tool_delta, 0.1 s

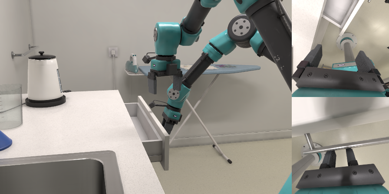R 94 498 1285, -32 95 -6, -20 -1 98, 30. L 69 236 1017, 0 100 0, 86 0 51, 94. Camera 1289, 0 26 97, 100 0 0

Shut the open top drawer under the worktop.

R533500513500504500500 L500500500
